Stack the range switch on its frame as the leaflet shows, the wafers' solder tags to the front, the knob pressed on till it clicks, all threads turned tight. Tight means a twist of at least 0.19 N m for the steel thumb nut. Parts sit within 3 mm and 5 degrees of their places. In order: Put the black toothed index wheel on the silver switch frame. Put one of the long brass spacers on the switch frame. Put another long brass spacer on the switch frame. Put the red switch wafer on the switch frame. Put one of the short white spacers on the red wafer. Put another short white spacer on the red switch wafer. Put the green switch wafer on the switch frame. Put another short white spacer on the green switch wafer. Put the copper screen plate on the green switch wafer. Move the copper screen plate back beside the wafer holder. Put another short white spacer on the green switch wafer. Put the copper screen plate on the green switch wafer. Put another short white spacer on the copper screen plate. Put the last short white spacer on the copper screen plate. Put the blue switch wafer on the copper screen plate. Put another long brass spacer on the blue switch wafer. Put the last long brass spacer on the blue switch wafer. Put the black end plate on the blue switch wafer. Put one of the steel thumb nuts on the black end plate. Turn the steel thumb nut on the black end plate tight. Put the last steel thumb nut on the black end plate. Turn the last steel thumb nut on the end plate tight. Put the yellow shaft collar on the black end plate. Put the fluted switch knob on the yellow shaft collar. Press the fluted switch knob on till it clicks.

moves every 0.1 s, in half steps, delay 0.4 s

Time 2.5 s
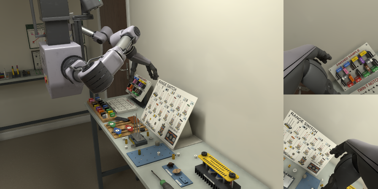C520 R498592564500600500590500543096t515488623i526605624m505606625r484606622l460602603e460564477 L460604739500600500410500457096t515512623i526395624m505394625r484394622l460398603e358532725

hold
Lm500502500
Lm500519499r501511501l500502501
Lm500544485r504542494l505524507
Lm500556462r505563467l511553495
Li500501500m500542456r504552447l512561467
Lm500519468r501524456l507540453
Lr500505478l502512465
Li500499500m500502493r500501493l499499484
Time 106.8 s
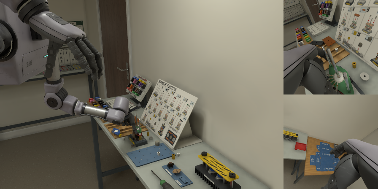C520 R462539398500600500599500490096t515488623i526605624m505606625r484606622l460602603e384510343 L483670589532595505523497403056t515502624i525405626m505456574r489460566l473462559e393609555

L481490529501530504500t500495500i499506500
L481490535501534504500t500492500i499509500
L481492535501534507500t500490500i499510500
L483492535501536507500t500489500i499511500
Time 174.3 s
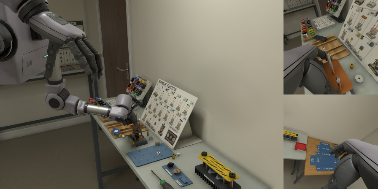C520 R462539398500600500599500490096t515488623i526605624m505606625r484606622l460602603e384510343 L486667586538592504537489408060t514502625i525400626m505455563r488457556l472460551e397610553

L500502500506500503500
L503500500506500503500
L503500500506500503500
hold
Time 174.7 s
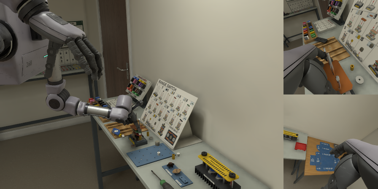C520 R462539398500600500599500490096t515488623i526605624m505606625r484606622l460602603e384510343 L486666586537592508538493408057t514502625i525403627m505455563r488457556l472460551e397610552

Lt501480501i499513501
hold
hold
Lt501483501i500510501
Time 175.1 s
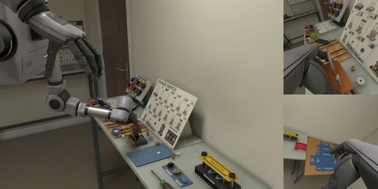C520 R462539398500600500599500490096t515488623i526605624m505606625r484606622l460602603e384510343 L486666586536593511539496408057t515502625i525405627m505455563r488457556l472460551e398610550

Lt500493501i500504501
Lt500501500i500500501
Li500499500
Lt500501500
Li500501500
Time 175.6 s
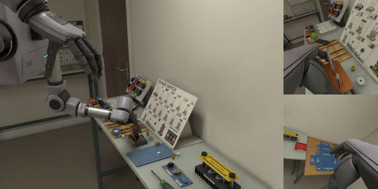C520 R462539398500600500599500490096t515488623i526605624m505606625r484606622l460602603e384510343 L486666586536593512539497408055t515501625i525407627m505455563r488457556l472460551e398610550

Lt500501500i500499500
Lt500506499i500497499m500500502r500501502l500501501
Lt501508498i501494498m500501506r500501505l500501504
Li501493498m500502507r500503507l500501504
Lt500503499i501493498m500501507r500502507l500501505
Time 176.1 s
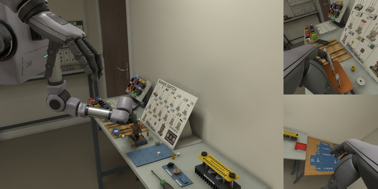C520 R462539398500600500599500490096t515488623i526605624m505606625r484606622l460602603e384510343 L486666586535593513539498408061t515505624i525403627m505455563r488457556l472460551e398610550

Li500497499m500500506r500501505l500501504
Lr500500503l500501504
Lr500500502
Lm500500501
hold
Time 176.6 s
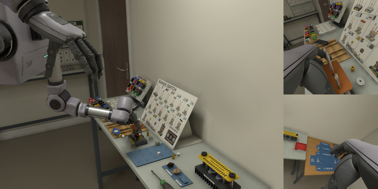C520 R462539398500600500599500490096t515488623i526605624m505606625r484606622l460602603e384510343 L486666586535593513538498408071t515512623i526395625m505457570r489460562l473461555e399610550

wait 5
L500500500499500499500
L500502500497502497500
L499502501494504497500
L499502501493504496500
L500502503493504496500
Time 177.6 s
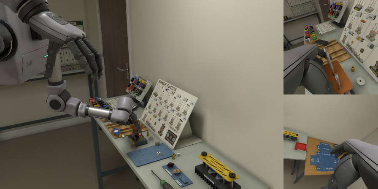C520 R462539398500600500599500490096t515488623i526605624m505606625r484606622l460602603e384510343 L486666586535593512538498408072t515512623i526395624m505457574r489460566l473462559e399610550

L501502501494504497500
L500502500494504497500
L500504500493504496500
L499504501495502494500
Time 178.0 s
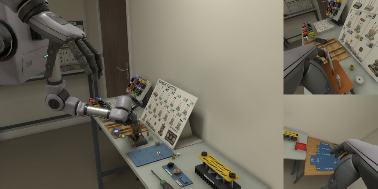C520 R462539398500600500599500490096t515488623i526605624m505606625r484606622l460602603e384510343 L486667586538592508536493407072t515512623i526395624m505457574r489460566l473462559e397610552

L500502503496502496500
L501502501494504497500
L501502501494504497500
L499504501494504497500
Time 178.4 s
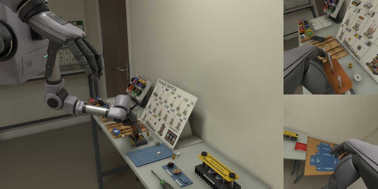C520 R462539398500600500599500490096t515488623i526605624m505606625r484606622l460602603e384510343 L486667586541591502533488406072t515512623i526395624m505457574r489460566l473462559e395609554

L497504500493504496500
hold
hold
hold
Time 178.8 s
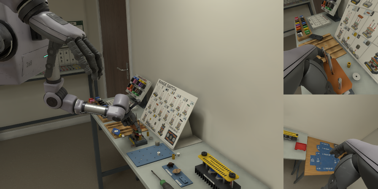C520 R462539398500600500599500490096t515488623i526605624m505606625r484606622l460602603e384510343 L487668587543590498531483406072t515512623i526395624m505457574r489460566l473462559e393609556

Lt500491502i499507502
Lt500489502i499510502
Li499507501
Lt500497501i500503501
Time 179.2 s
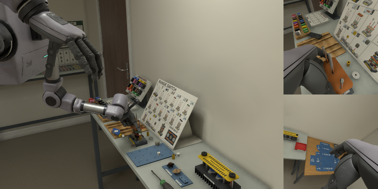C520 R462539398500600500599500490096t515488623i526605624m505606625r484606622l460602603e384510343 L486668586545589495529480406072t515512623i526395624m505457574r489460566l473462559e392608558

L501500499t500484502i499516503m500500499r500500499l500500499
Lt501470502i498531503m500500497r500500497l500500497
Lt502462499i497540500
Lt501463499i497539500m500500497r500500497
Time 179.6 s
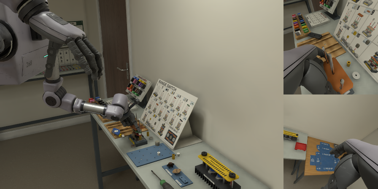C520 R462539399500600500599500490096t515488623i526605624m505606625r484606622l460602603e384510343 L486668587545589495529481406062t515505624i525399625m505457574r489460566l473462559e392608558

Lt501463499i497539500m500500497r500500497l500500498
Li497538500m500500497l500500498
Li497538500m500500497r500500497l500500498
Li497538500m500500497r500499497l500499498
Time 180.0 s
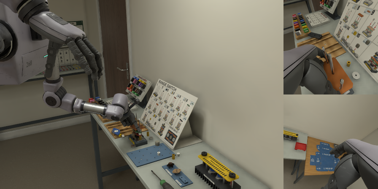C520 R462539398500600500599500490096t515488623i526605624m505606625r484606622l460602603e384510343 L486668587545589496530480406060t515503625i525400626m505457571r489460563l473462557e392608558

L501500499501502501500
L501500499504502502500i497538500m500500497r500499497l500499498
L501500499504502502500
L501500499504502502500
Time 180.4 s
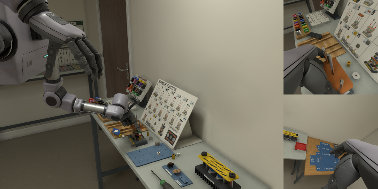C520 R462539399500600500599500490096t515488623i526605624m505606625r484606622l460602603e384510343 L486668587545589496530480407060t515503625i525400626m505457568r489460560l473462554e392608558

L501498499504502502500i497538500m500499498r500499499l500499498
L501498499504502502500
L501500499504502502500
L501498499504502502500
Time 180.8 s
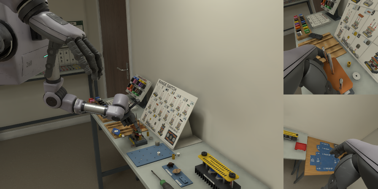C520 R462539399500600500599500490096t515488623i526605624m505606625r484606622l460602603e384510343 L486668587544590497531482406060t515503625i525400626m505457564r488459557l473461552e393608557

L501498499504502502500
L501498499506502503500
hold
L501498499504502502500
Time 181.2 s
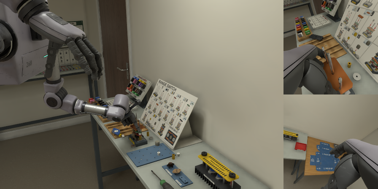C520 R462539398500600500599500490096t515488623i526605624m505606625r484606622l460602603e384510343 L486668587543590500531485406060t514503625i525400626m505456563r488458556l472460551e393609556

L501498499504500502500
L501498499504500502500
L501498499504502502500
L501498499506502503500t504463499i497538500m500499500r500499500
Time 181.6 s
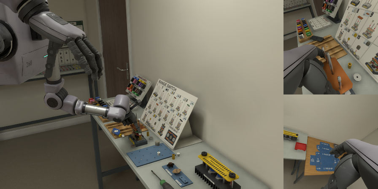C520 R462539398500600500599500490096t515488623i526605624m505606625r484606622l460602603e384510343 L486667587541591502531488406060t514503625i525400626m505456563r488458556l472460551e394609555

hold
L500498497504500502500
L500498500504500502500
L500498500504502502500
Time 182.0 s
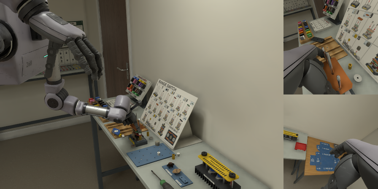C520 R462539398500600500599500490096t515488623i526605624m505606625r484606622l460602603e384510343 L487667587540592505532491406060t513503625i525400626m505456563r488458556l472460551e395609553

hold
hold
L501498499500500503500
L501496499500498503500
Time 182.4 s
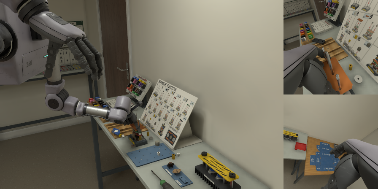C520 R462539398500600500599500490096t515488623i526605624m505606625r484606622l460602603e384510343 L487667587539592508533494406060t513503625i525401626m505455563r488457556l472460551e396610552

L503496500497498503500
L501494501497498503500t505463499
L501486501
L501476499
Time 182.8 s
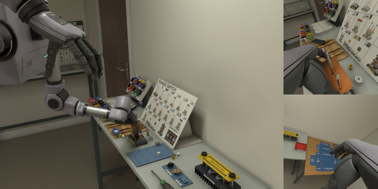C520 R462539398500600500599500490096t515488623i526605624m505606625r484606622l460602603e384510343 L487667586537592508533495406060t514503625i525401626m505455563r488457556l472460551e396610552

L499472499
L499474499
L500484500
hold
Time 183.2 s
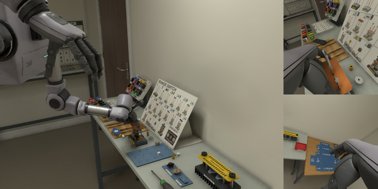C520 R462539398500600500599500490096t515488623i526605624m505606625r484606622l460602603e384510343 L487665587536593507535494406060t514503625i525401626m505455563r488457556l472460551e397610552

hold
L501484499
L501470499
L500462500
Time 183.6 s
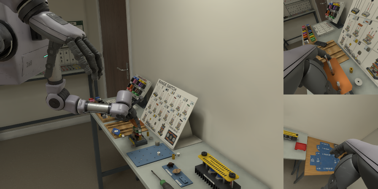C520 R462539398500600500599500490096t515488623i526605624m505606625r484606622l460602603e384510343 L487660587536593507535494406060t515503625i525401626m505455563r488457556l472460551e397610553

L499458499
L502458496t502473498i497536499
L509460489t501478491i496543489
L499466496t502468486i497536483
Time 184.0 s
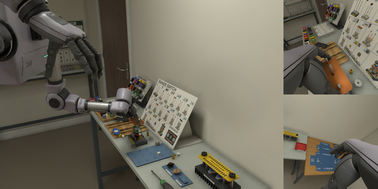C520 R462539399500600500599500490096t515488623i526605624m505606625r484606622l460602603e384510343 L487657587536593507535494406060t515502625i525401626m505455563r488457556l472460551e397610554

L499478501t502473487i498526486
Lt502480491i498521490
Lt503490496i499514494
L499500499t503489495i499515493
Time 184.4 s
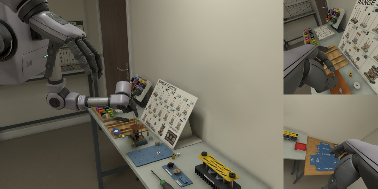C520 R462539398500600500599500490096t515488623i526605624m505606625r484606622l460602603e384510343 L487648586536593507534494406000t517460621i521443623m505455563r488457556l472460550e397609555

Li499515492l500500501
Lt504488494i499516491
Lt505487493i499517490
Lt505486493i499518490
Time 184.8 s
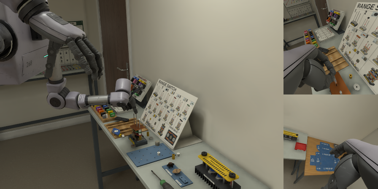C520 R462539399500600500599500490096t515488623i526605624m505606625r484606622l460602603e384510343 L487645587536593507534494406000t514453619i521448622m505455563r488457556l472460550e397609556

hold
L499500499t504495499i499510496m500501502r500501501
L499494499t502525508i502482506m500501505r500502505l500501504
Lt501551507i504454505m500503508r501504507
Lt500556502i505449501m500500507r500502507l501503506
Lt501540497m500500506r500501506l500502505
Lm500499504
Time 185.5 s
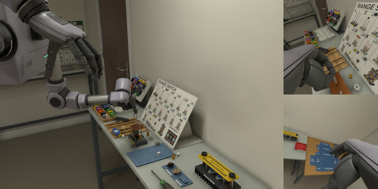C520 R462539398500600500599500490096t515488623i526605624m505606625r484606622l460602603e384510343 L487645587536593507534494406000t513453619i521447623m505455564r488457556l472460552e397609556

Lm500500503
hold
hold
hold
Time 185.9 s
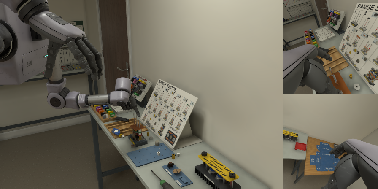C520 R462539398500600500599500490096t515488623i526605624m505606625r484606622l460602603e384510343 L487644586536593507534494406067t514509624i526397625m505456572r489460565l473463558e397609556

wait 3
L500514500499500496500
L499532501497498494500
L496546501496498493500
L497550500496498493500
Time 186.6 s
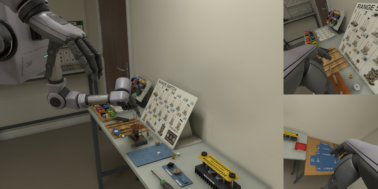C520 R462539398500600500599500490096t515488623i526605624m505606625r484606622l460602603e384510343 L487644586536593507534494406072t515512623i526395624m505456574r489460566l473463559e397609556

L496550498496500493500
L499548499497500494500
L499546501
L500544500
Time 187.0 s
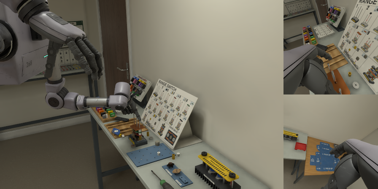C520 R462539398500600500599500490096t515488623i526605624m505606625r484606622l460602603e384510343 L487652587540591506535491407072t515512623i526395624m505456574r489460566l473463559e395609556

L500538500
L500532500
L500526500
L500520500
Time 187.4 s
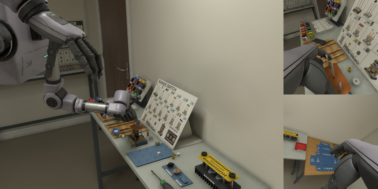C520 R462539398500600500599500490096t515488623i526605624m505606625r484606622l460602603e384510343 L486662587543590504535488407072t515512623i526395624m505456574r489460566l473463559e393609555

L500510500
hold
hold
Lt500492501i499508501
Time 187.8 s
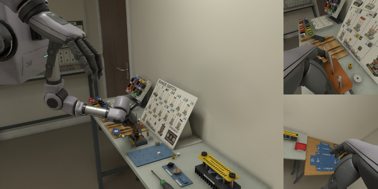C520 R462539398500600500599500490096t515488623i526605624m505606625r484606622l460602603e384510343 L486668586543590504535488407072t515512623i526395624m505456574r489460566l473463559e394609553

L500500500t500490501i499509501
Li499508501
Lt500494502i500507502
Lt500483503i499519503m500500497r500499498l500499498
Lt500470502i497532501r500500497l500500497
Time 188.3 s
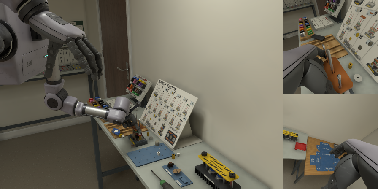C520 R462539398500600500599500490096t515488623i526605624m505606625r484606622l460602603e384510343 L486669587543590504535488407071t515512623i526396624m505456574r489460566l473463559e395609553

Lt501464500i497536499m500500497
Lm500500497r500500497l500500498
Lm500500497r500500497l500500498
Li497535500m500500497l500500498
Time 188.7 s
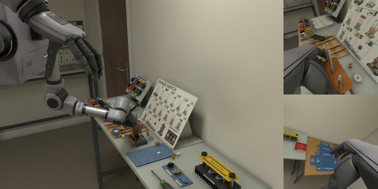C520 R462539398500600500599500490096t515488623i526605624m505606625r484606622l460602603e384510343 L486669587543590505535488407062t515506624i525401626m505456574r489460566l473463559e395609553

Li497535500m500500497r500500497l500500498
hold
L500500500503502500500i497535500m500500497r500499497l500499498
L500498500504502502500
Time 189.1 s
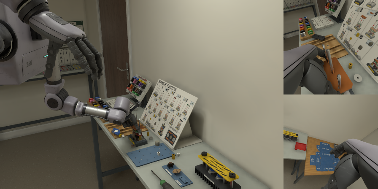C520 R462539398500600500599500490096t515488623i526605624m505606625r484606622l460602603e384510343 L486669587543590505536488407059t515503625i525402625m505456570r489460562l473462556e395610553

L500498500504502502500i497535500m500500497r500499498l500499498
L500498500504502502500
L500498500504502502500
L500498500504502502500m500499499r500499499l500499499
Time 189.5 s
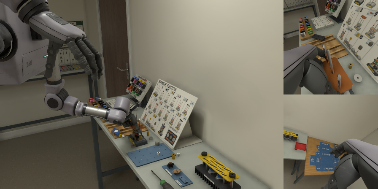C520 R462539398500600500599500490096t515488623i526605624m505606625r484606622l460602603e384510343 L486669587543590505536489407059t515503625i525402625m505456566r489460559l473462554e395610553

L500496500504502502500
L500496500506502503500
hold
L500496500504502502500
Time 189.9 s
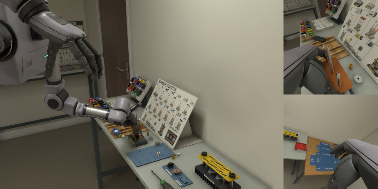C520 R462539398500600500599500490096t515488623i526605624m505606625r484606622l460602603e384510343 L486669587541591508536491407059t515502625i525402625m505456564r488459557l473461552e396610552

L500496500504502502500
L500496500506502503500
hold
L500496500504502502500
